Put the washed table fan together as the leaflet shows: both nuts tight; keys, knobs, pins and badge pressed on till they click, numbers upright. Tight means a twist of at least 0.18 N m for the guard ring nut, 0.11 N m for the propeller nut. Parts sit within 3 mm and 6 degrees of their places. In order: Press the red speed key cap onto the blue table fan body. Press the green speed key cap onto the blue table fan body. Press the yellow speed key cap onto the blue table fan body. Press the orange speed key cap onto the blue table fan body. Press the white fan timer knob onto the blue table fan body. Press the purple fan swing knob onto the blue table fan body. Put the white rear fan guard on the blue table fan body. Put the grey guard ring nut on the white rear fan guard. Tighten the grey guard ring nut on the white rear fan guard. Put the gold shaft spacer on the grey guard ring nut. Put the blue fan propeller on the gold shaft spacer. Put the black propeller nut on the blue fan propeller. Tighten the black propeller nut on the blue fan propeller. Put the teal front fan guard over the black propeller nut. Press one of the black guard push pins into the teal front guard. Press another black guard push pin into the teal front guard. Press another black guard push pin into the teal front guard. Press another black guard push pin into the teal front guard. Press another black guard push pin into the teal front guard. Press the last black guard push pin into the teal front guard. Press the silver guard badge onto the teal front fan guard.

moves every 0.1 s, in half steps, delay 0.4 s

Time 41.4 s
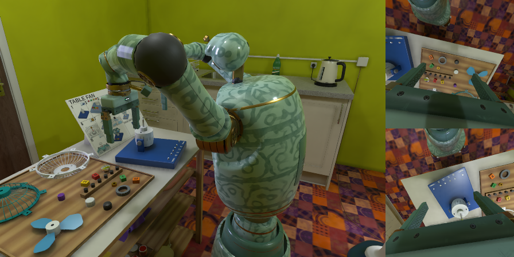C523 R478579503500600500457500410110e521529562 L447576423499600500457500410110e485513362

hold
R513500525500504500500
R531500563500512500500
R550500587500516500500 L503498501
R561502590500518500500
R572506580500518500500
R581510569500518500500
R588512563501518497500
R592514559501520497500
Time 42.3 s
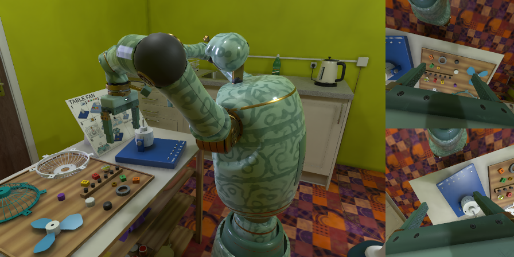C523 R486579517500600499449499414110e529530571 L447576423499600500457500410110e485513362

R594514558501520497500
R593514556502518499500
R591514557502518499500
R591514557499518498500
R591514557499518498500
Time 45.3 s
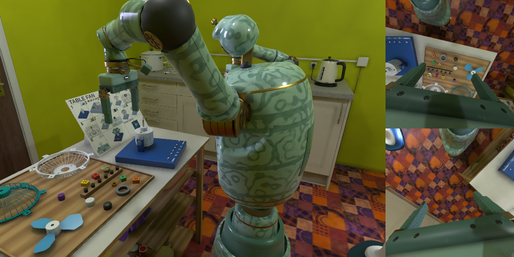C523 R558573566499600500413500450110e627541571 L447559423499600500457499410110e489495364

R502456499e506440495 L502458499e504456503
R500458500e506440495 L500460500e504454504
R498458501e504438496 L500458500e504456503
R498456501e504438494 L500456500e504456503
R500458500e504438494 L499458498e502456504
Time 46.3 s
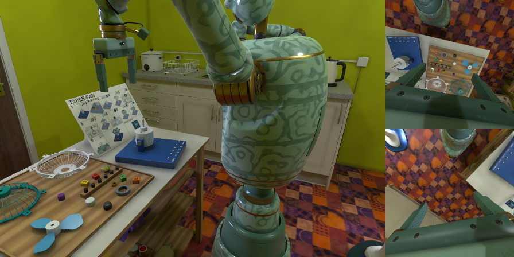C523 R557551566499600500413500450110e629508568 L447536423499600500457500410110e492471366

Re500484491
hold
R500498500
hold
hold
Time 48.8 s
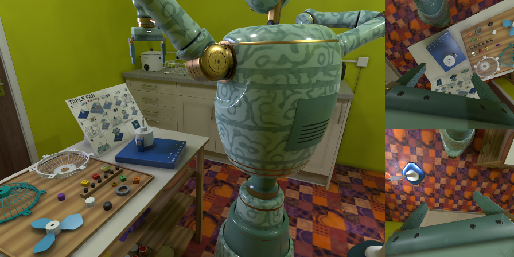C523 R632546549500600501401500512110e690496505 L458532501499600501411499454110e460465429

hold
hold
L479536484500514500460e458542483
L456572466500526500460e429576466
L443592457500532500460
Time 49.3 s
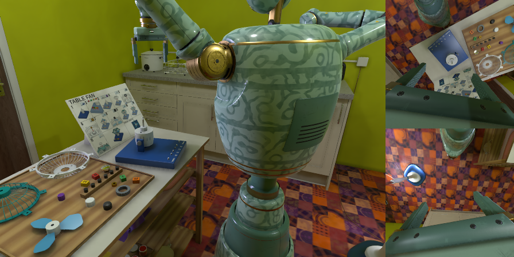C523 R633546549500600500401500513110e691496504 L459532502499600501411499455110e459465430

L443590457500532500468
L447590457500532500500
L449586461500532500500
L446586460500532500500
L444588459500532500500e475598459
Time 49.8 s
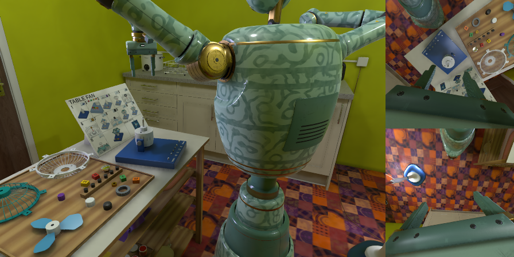C523 R633546548500600500401500513110e691496504 L448549494500600501403500474039e446482423

L444590459501532502500e481606458
L444590459499532503500e489602461
L444588459499532503500
L445588458499532503500
L445588461501532502500
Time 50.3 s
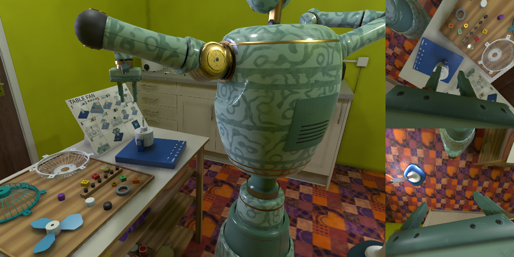C523 R633546549500600500401500513110e691496504 L433573484501600501400501503040e438507412

L444588459501532502500
L442588460499532503500
L442590460499532503500
L442588460499532503500
L445588461499532503500
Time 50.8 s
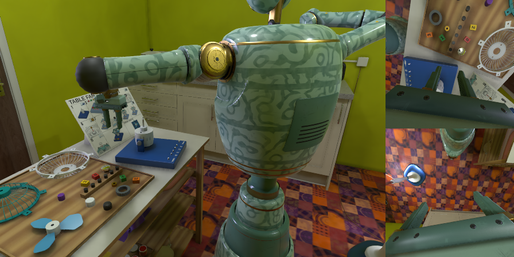C523 R633546549500600500401500513110e691496504 L419597473501600501405500532040e440532404

L452588466499526503500e521576512
L462582474501520502500
L479560486
L491534496499504503500
L497514499
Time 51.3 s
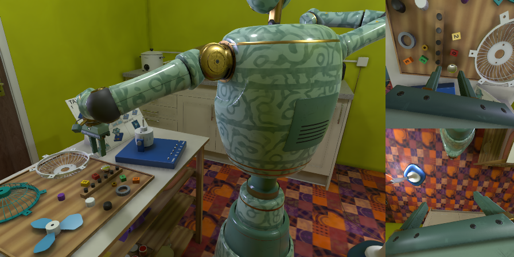C523 R633546549500600500401500513110e691496504 L405621463501600500418501557040e444551404

hold
hold
hold
hold
L498498501
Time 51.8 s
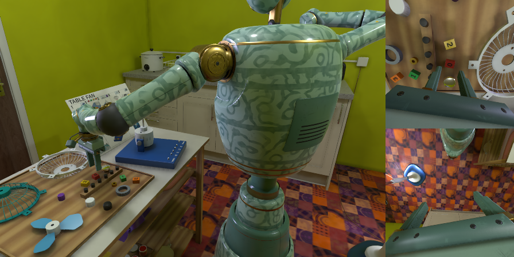C523 R633546549500600500401500513110e691496504 L402630461501600500421501562040e446558407

hold
L500498500
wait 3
L497522495500498500500
L497546490
L498552492
L500540496
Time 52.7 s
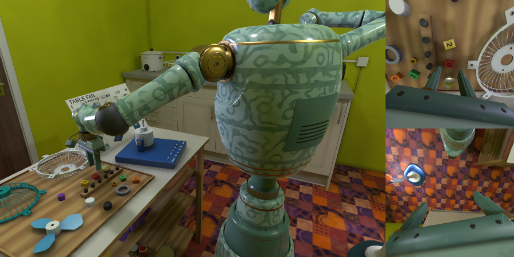C523 R633546549500600500401500513110e691496504 L402630461500600500421500562040e446558407

L500522500
L500508500501500502500
L500500500
L502498499500500500460
hold
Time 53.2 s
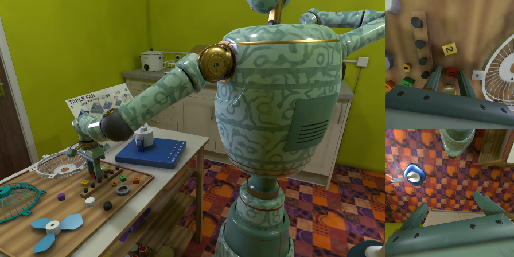C523 R633546549500600500401500513110e691496504 L401639460501600500421501561040e448563409

hold
hold
hold
hold
L500476500
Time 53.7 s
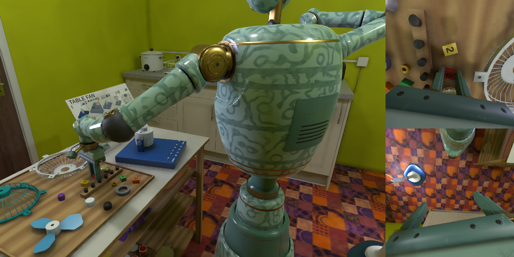C523 R633546549500600500401500513110e691496504 L401640460500600500421500561026e449564409

L503450501
L514426506500498500500
L531416513500494500500e484444472
L558426527499488498500e489450474
L583450537500486496500
L597472546501484497500
L603484549501482497500
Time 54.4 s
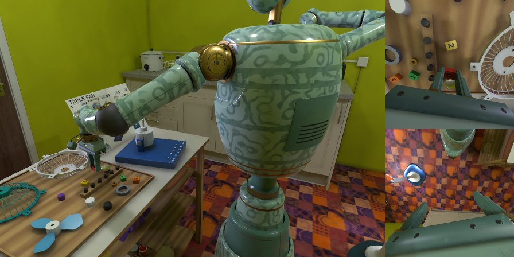C523 R633546549500600500401500513110e691496504 L403628461499600500420499560026e447558405

L604490551501482497500
L604492551501484497500e501528524
L603492549501484497500e504542531
L603492549499484498500e505548538
L603492549499484498500e506552548
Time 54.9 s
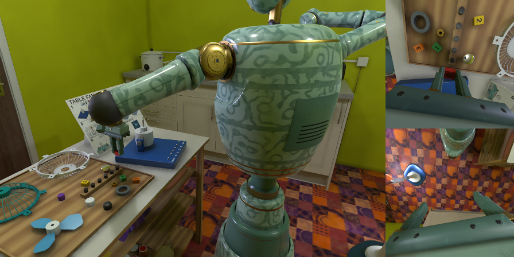C523 R633546549500600500401500513110e691496504 L429618473499600500411499546026e444549403

L601492550500484500500e510554555
L601492550502484499500e512552564
L597494547502484499500e516550568
L586508542499486498500
L568522533499488498500
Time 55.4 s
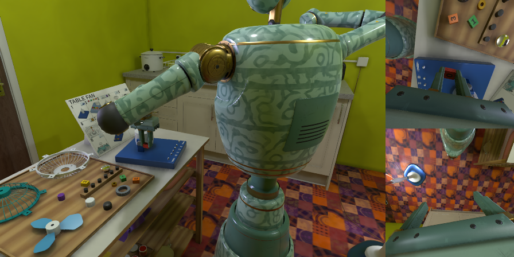C523 R633546549500600500401500513110e691496504 L453617485500600500406500534026e445559411

L538528519
L514524506
L502514499
hold
hold
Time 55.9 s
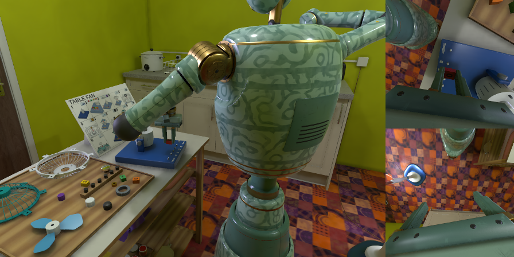C523 R633546549500600500401500513110e691496504 L475619496500600499403500522026e450572428

hold
L498520496500498500500
L497540495
L498542496e521522485
L499532498
L499526498
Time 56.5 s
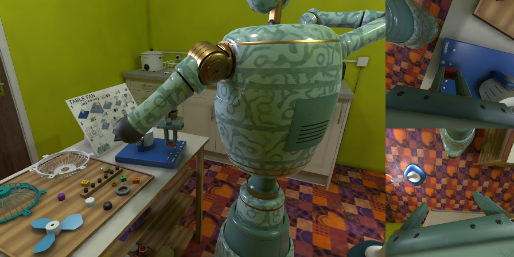C523 R633546549500600500401500513110e691496504 L476622496500600500402500522026e452575428

L500524500
L500522500
L500520500
L498518501
hold
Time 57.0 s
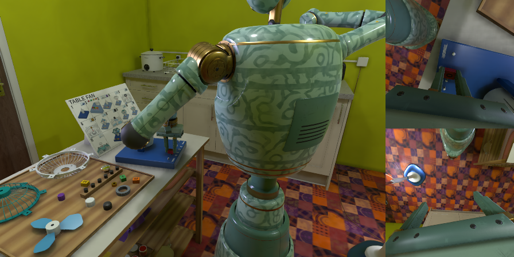C523 R633546549500600500401500513110e691496504 L475632495500600500402500521026e456579425

hold
hold
L498506501
L498496501500500500500
L498492501
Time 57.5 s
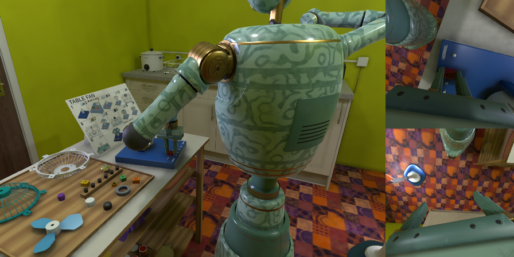C523 R634546548500600501401499513110e691496504 L475633495500600500402500521026e456579425

L498490501
hold
hold
L498492501
L498494501
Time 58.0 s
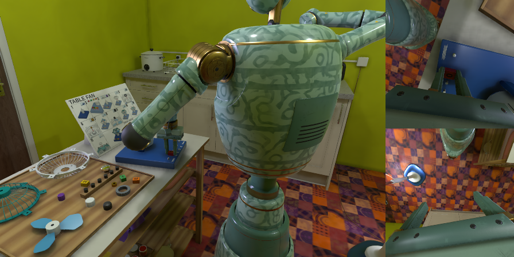C523 R633546549500600500401500513110e691496504 L475633495500600500402500521026e456579425

hold
L498494501
hold
hold
L498494501500500500511
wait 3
L502488499
L502468499
L491452491500504500503
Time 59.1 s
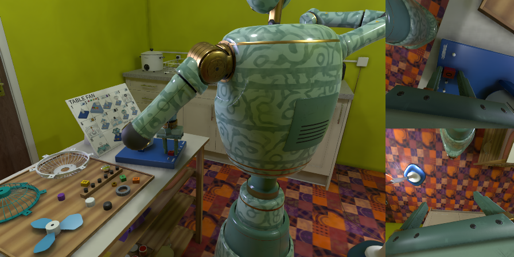C523 R633546549500600500401500513110e691496504 L475632495500600500402500521037e456579425

L475444477500514500500e470462479
L453454459500524500500e469450455
L433480442500534500500e474442430
L420500430500540500500e479432419
L417508428500542500500e482422420
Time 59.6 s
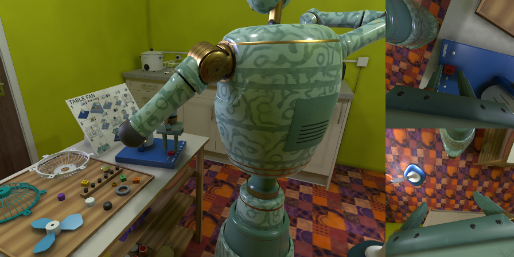C523 R633546549500600500401500513110e691496504 L474625494500600500403500523040e451573424

L417506428500542500500e481410431
L416506426500542500500e480396443
L425504435501538502500e477386467
L442502451501530502500e480402487
L455502464498524501500e497456486
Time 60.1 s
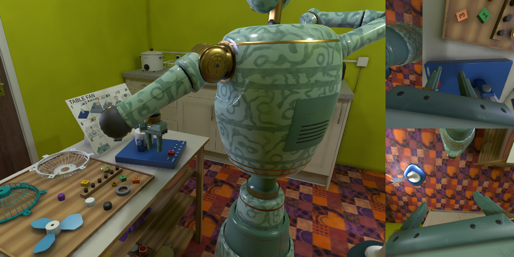C523 R633546548500600500401500513110e691496504 L457621480500600500414500550040e446559408

L461504466498520501500
L459510462500520500500
L454526458501522502500
L462534463499520503500
L479530481
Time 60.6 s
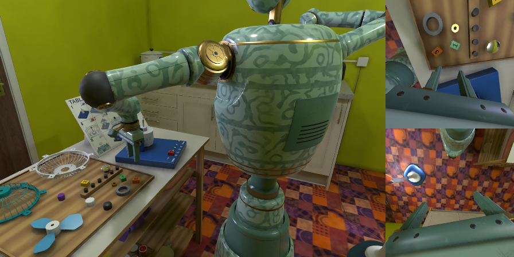C523 R633546549500600500401500513110e691496504 L438622464500600500435500576040e444538397

L496520496
L500508500500500500500
hold
hold
hold
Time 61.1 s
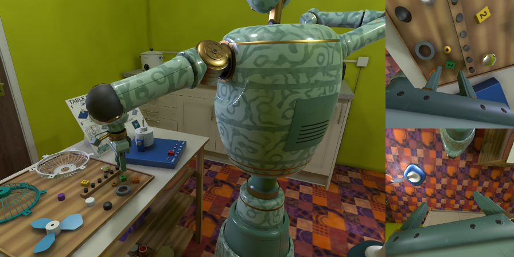C523 R633546548500600500401500513110e691496504 L430628456500600500447500585040e447543393

L501500502
L501502502
L501522502
L499546503500502500500
L499550503
L501542502
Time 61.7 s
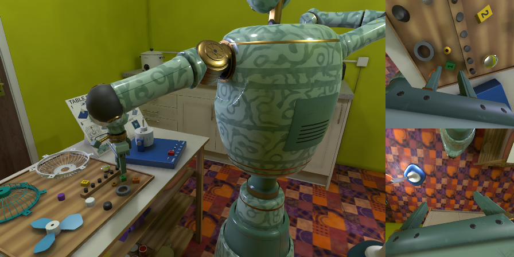C523 R633546549500600500401500513110e691496504 L430629457500600500447500585040e447543394

L503524501
hold
L500500500
L499500498500500500460
hold
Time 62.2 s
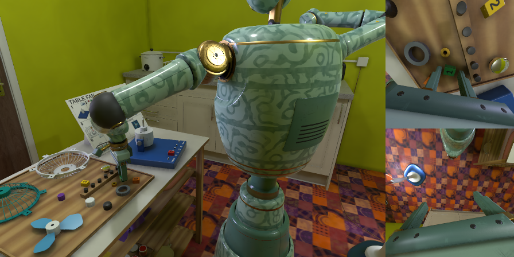C523 R633546549500600500401500513110e691496504 L430640457500600500447500585040e448550396

hold
hold
hold
hold
L500476500
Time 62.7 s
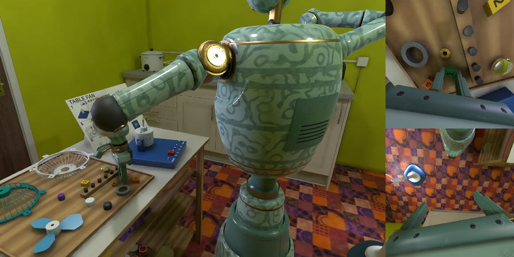C523 R633546549500600500401500513110e691496504 L430640457500600500447500585026e448550396

L499452498
L499436498e482436496
L502434499e497460486
L502456499e503482487
Le502496495
L498498501
hold
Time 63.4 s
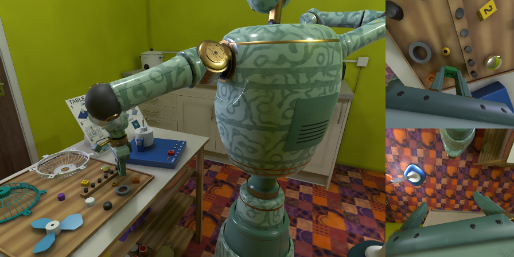C523 R633546549500600500401500513110e691496504 L429632457500600500447500585026e445541396

hold
Le514528488
Le529556481
Le538570481
L500498500501500502500e541574488
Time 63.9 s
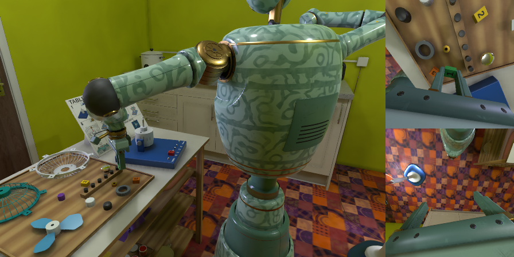C523 R633546549500600500401500513110e691496504 L430626457500600500447500585026e446539394

Le542574495
Le544574503
Le535560507
L498500501
hold
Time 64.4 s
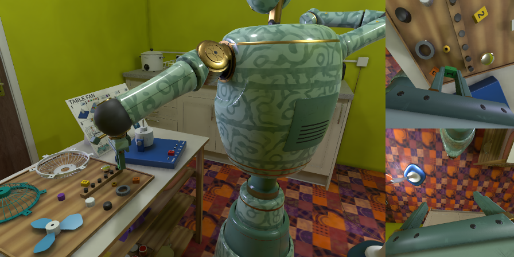C523 R633546549500600500401500513110e691496504 L430626457500600501447500585026e455557390

L500500500
hold
hold
L513496513500518500500
L534492532500548500500e490502516
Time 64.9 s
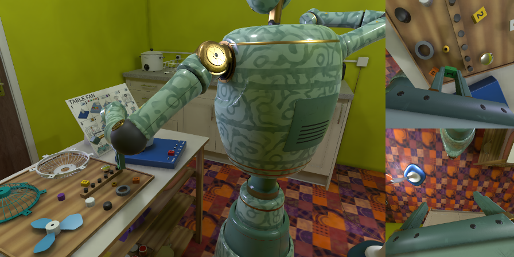C523 R633546549500600500401500513110e691496504 L430626457500600500447500585026e460564391

L547488546500568500500e485504523
L552488550500572500500e482504527
L553488552502574499500e480504532
L553488552502574499500e482508536
L554488549502574499500e487514540
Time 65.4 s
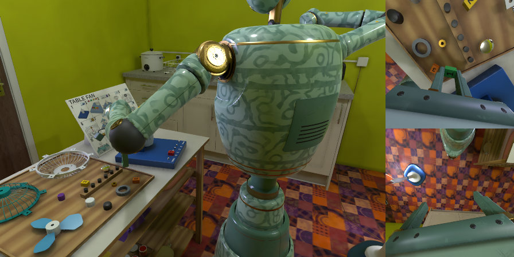C523 R633546549500600501401500513110e691496504 L436625463500600500474500597026e458564394

L552488550502574499500e490518543
L552488550502572499500e493522548
L552488550500572500500e495526552
L552488550500572500500e498528555
L552488550502572499500e501528555
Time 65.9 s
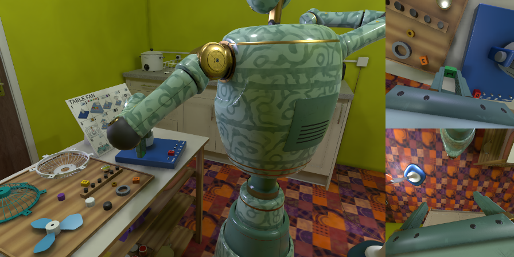C523 R633546549500600501401500513110e691496504 L450622476500600500542500591026e453567404

L552488550502572499500e504528558
L551488548502574499500e508526561
L552488550502574499500e510524564
L552488550500572500500e511522566
L545498545500564500500e520524557
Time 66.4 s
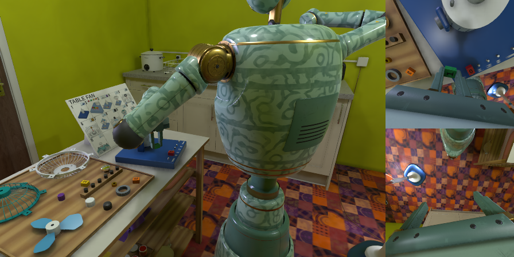C523 R633546549500600500401500513110e691496504 L463619490500600500589500545026e453574419

L536516536502552499500e529530539
L524526521502534499500e530530519
L511526508
L503516501
hold
